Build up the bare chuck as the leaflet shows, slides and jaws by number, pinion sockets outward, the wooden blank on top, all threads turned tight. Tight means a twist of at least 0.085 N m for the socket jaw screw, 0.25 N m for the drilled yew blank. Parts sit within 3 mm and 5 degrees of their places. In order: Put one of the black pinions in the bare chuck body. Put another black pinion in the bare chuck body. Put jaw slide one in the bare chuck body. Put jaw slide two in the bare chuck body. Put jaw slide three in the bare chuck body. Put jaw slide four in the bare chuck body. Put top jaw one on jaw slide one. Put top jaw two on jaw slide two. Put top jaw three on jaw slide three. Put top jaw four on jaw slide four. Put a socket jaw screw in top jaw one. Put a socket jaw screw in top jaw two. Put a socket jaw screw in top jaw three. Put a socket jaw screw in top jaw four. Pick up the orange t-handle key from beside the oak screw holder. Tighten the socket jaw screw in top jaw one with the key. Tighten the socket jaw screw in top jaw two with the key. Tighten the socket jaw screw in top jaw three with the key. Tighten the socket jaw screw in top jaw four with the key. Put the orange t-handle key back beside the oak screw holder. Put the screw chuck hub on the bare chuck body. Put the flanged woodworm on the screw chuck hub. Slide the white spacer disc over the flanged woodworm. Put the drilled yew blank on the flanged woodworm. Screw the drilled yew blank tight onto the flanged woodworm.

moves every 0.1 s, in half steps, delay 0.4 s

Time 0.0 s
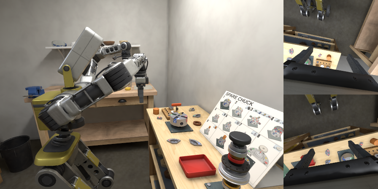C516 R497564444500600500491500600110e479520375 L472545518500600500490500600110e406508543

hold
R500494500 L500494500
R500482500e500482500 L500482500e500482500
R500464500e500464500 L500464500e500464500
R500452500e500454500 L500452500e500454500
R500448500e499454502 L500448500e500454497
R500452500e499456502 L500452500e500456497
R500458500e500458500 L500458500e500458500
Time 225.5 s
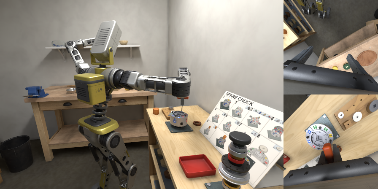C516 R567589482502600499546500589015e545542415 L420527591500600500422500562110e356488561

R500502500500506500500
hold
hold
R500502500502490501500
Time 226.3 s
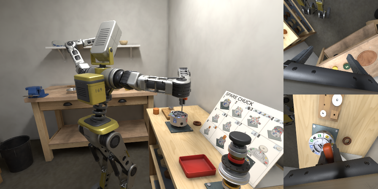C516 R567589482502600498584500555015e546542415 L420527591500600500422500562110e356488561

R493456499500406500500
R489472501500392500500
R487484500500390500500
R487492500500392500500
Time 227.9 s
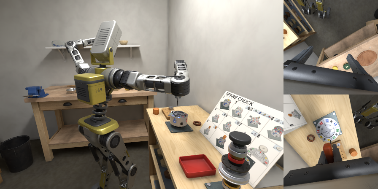C516 R559577482499600503400499496015e544539412 L420527591500600500422500562110e356488561

R486500498499390502500
R487500497499390502500
R486502498500390500500
R486504498500390500500
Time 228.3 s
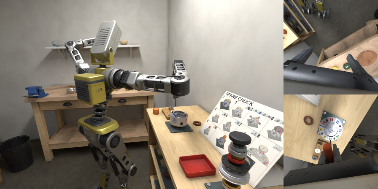C516 R555577481498600502433500426015e544539412 L420527591500600500422500562110e356488561

R489506498500394500500
R491516498500416500500
R496522499500442500500
R497516500500470500500
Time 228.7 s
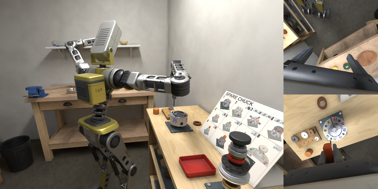C516 R552577481497600499507499400015e544539412 L420527591500600500422500562110e356488561

R500506500
hold
R500500500500500500500
R500502500
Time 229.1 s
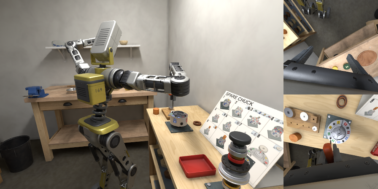C516 R551580481498600498558499418015e544539412 L420527591500600500422500562110e356488561

R500518500
R498534499502500501500
R498532499
R500518500
R499514502
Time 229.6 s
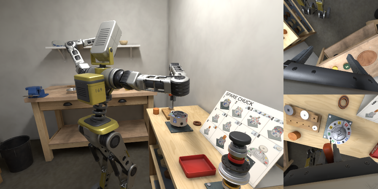C516 R551581481498600498559499420015e543539411 L420527591500600500422500562110e356488561

R500512500500508500500
R502508501500548500500
R503506500500594500500
R503506500500618500500
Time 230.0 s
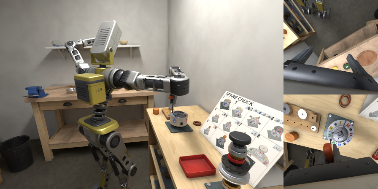C516 R550587480498600498559500420015e543538410 L420527591500600500422500562110e356488561

R502506501500622500500
R502506501498622499500
R502506501498622499500
R502506501500624500500
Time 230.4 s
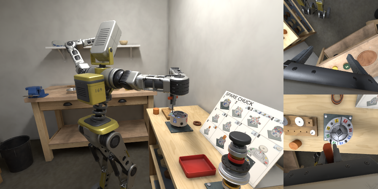C516 R550588481497600499519500402015e542537409 L420527591500600500422500562110e356488561

R503506503500624500500
R503506503500624500500
R503506503500622500500
R503506503501622498500
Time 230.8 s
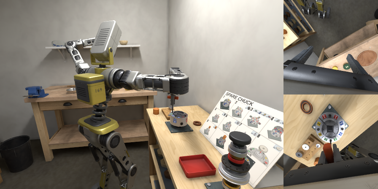C516 R551588481498600501436500423015e541536409 L420527591500600500422500562110e356488561

R503506503501624498500
R504506501501624498500
R503506500502624501500
R503506500500624500500
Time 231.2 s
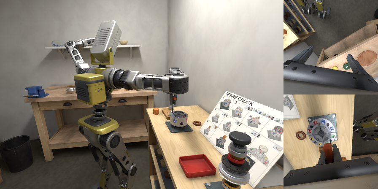C516 R551588481499600502401499490015e541536408 L420527591500600500422500562110e356488561

R503504500501622498500
R503504500501622498500
R503504500501624498500
R503504500500624500500
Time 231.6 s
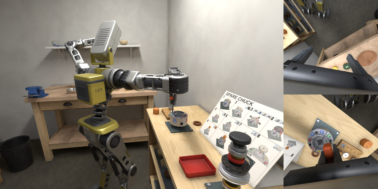C516 R551588481501600502438499578015e541536409 L420527591500600500422500562110e356488561

R503504500500616500500
R503498500500574500500
R502490501501522498500
R502488501501458498500
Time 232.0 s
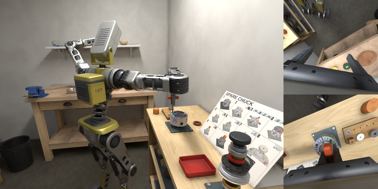C516 R551588481502600500510500600015e542536409 L420527591500600500422500562110e356488561

R500490503501410498500
R500494503500388500500
R500494503500384500500
R499494502500382500500
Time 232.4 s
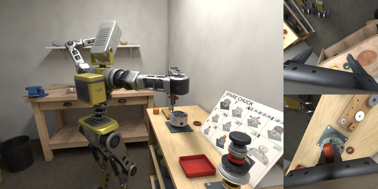C516 R551587481501600499559500581015e542537410 L420527591500600500422500562110e356488561

R499494502500382500500
R499494502500382500500
R500496500500382500500
R498496499500382500500
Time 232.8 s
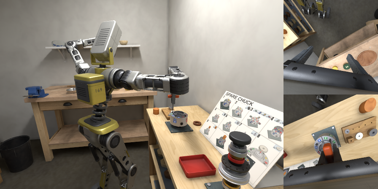C516 R551585481502600501489499599015e542537409 L420526591500600500422500562110e356488561

R498494499500382500500
R497494500500382500500
R497496500501382498500
R500496500501382498500
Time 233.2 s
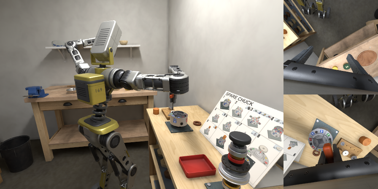C516 R551584481501600503418499557015e542536409 L420527591500600500422500562110e356488561

R498494499500382500500
R498494499500382500500
R500494500500384500500
R501494498500384500500
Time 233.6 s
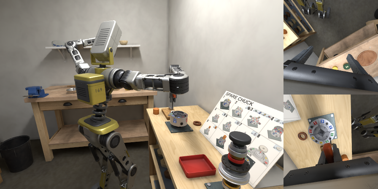C516 R551583481499600503403499475015e542536409 L420527591500600500422500562110e356488561

R500496497498382499500
R500496497501382498500
R500494500500390500500
R500496500500430500500
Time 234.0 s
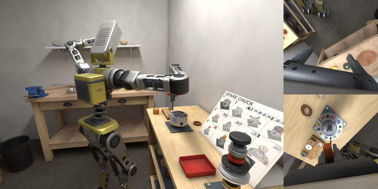C516 R550582481497600501456500410015e542537410 L420527591500600500422500562110e356488561

R500500500500472500500
hold
hold
R500522500
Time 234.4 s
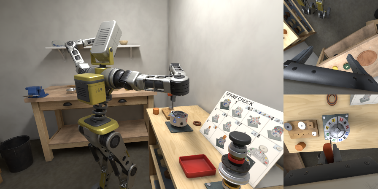C516 R550581481498600499537500407015e543538411 L420527591500600500422500562110e356488561

R500544500
R501540498
R500522500500508500500
R502508501500550500500
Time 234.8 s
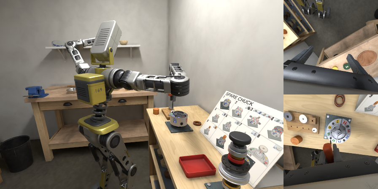C516 R550581481498600499548500412015e543539411 L420527591500600500422500562110e356488561

R502506501500594500500
R503506500500618500500
R502506501500622500500
R502506501500624500500
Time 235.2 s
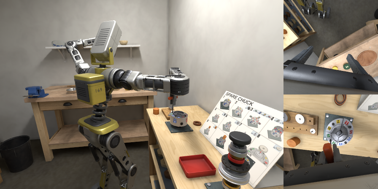C516 R551588481498600498546500411015e543538410 L420526591500600500422500562110e356488561

R502506501500624500500
R502506501500622500500
R503506503498622499500
R503506503498624499500
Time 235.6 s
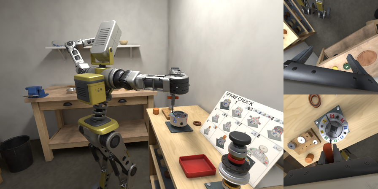C516 R551588481497600500472500404015e542536409 L420527591500600500422500562110e356488561

R504506501500624500500
R503506500501624498500
R503506500501622498500
R504506501500622500500
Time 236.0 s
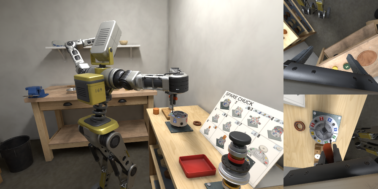C516 R551588481499600502408499461015e541535408 L420527591500600500422500562110e356488561

R504506501500624500500
R503506500498624499500
R503506500500622497500
R503506500501622498500
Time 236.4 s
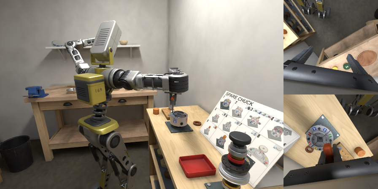C516 R551588481501600502411500546015e541535408 L420527591500600500422500562110e356488561

R503506500501624498500
R503506500501624498500
R503504500498616499500
R503498500500574500500
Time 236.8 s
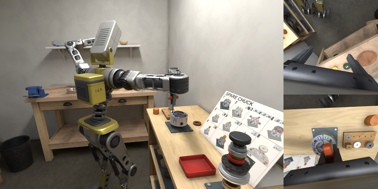C516 R551588481502600500480500598015e542536409 L420527591500600500422500562110e356488561

R502492501501522498500
R502488501501458498500
R500488503501410498500
R499492502500388500500
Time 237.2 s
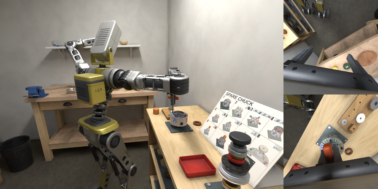C516 R551588480502600498562501579015e543538410 L420527591500600500422500562110e356488561

R499494502500384500500
R499496502500382500500
R499496502500382500500
R499494502500382500500
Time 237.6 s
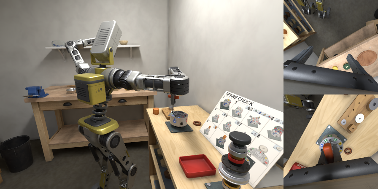C516 R551586481502600499544500590015e542537410 L420526591500600500422500562110e356488561

R500494500500382500500
R500494500500382500500
R500496500500382500500
R499494502500382500500
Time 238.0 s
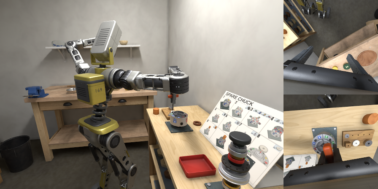C516 R551585481502600501462500592015e542536409 L420527591500600500422500562110e356488561

R499494502498382499500
R498494499498382499500
R498496499500382500500
R498496499500382500500
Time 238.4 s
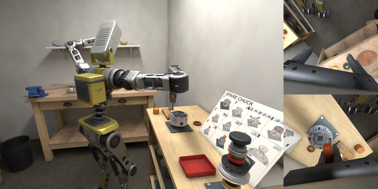C516 R551584481500600503405499531015e541535408 L420527591500600500422500562110e356488561

R498496499500382500500
R500494500500382500500
R500494500500382500500
R500494497500382500500
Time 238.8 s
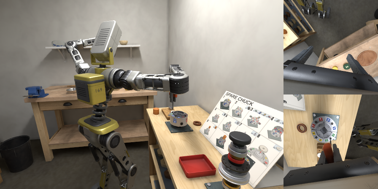C516 R551583481499600502414500449015e542536409 L420527591500600500422500562110e356488561

R500496497500390500500
R500498500500430500500
hold
R500500500500496500500
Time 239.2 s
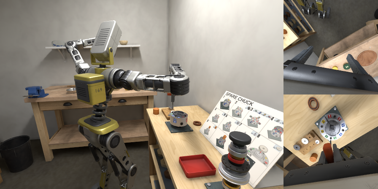C516 R551582481498600500494500400015e543538410 L420527591500600500422500562110e356488561

hold
hold
R500524497499500502500
R501544498
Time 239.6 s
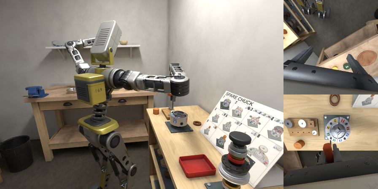C516 R551581481498600499535500406015e543539411 L420527591500600500422500562110e356488561

R500540500
R500522500500508500500
R500508500500550500500
R503506500500594500500
R503506500498616499500
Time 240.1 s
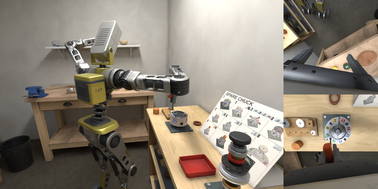C516 R551587480497600498535500406015e543538410 L420527591500600500422500562110e356488561

R502506501498622499500
R502506501498624499500
R503506500500624500500
R503506500500624500500
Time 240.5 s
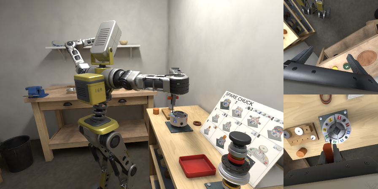C516 R551588481497600500502500400015e542537409 L420527591500600500422500562110e356488561

R503506500498624499500
R503506500498622499500
R503506500500622500500
R503506500500624500500
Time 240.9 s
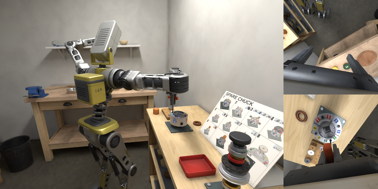C516 R551588481498600502417499444015e541534408 L420527591500600500422500562110e356488561

R503506500498624499500
R503506500498622499500
R503506500500622500500
R503506500500624500500
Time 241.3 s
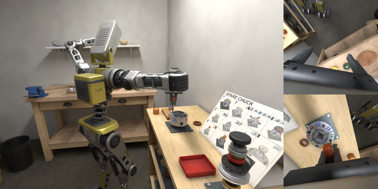C516 R551588481500600503402500518015e541533408 L420527591500600500422500562110e356488561

R503506500500624500500
R503506500501624498500
R501506498500624497500
R501506498498624499500
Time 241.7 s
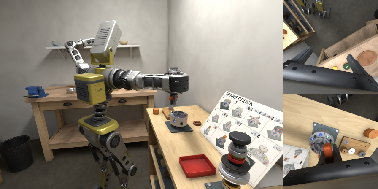C516 R551588481502600501451500587015e541535409 L420527591500600500422500562110e356488561

R501504498500614500500
R503498500501574498500
R502492501500522497500
R500488503500458500500
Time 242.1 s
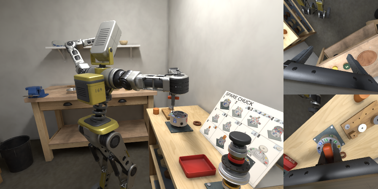C516 R551588480502600499537500593015e542537410 L419527591500600500422500562110e356488561

R500490503500410500500
R500492500500388500500
R499494502500384500500
R500496503502382501500
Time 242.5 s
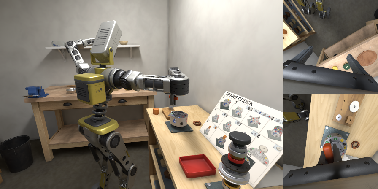C516 R551588480502600497579500561015e543538410 L420527591500600500422500562110e356488561

R502496501499382502500
R500494500499382502500
R499494502500382500500
R499494502502382501500e500496497
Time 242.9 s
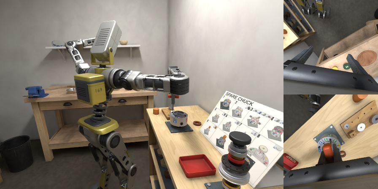C516 R551586481503600500507500600015e542536409 L420526591500600500422500562110e356488561

R497496500500382500500
R499494502500382500500
R498494499500382500500
R498494499499382502500
